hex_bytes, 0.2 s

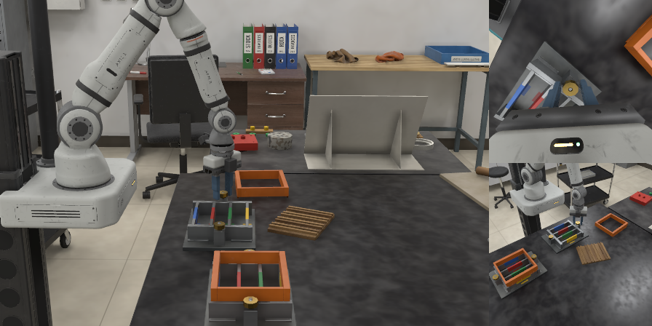R -61 649 1730, 0 100 1, 69 0 72, 38. Base. Camera 719, 0 31 95, 100 -1 0

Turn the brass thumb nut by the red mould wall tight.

800800800800800800FFC800800800
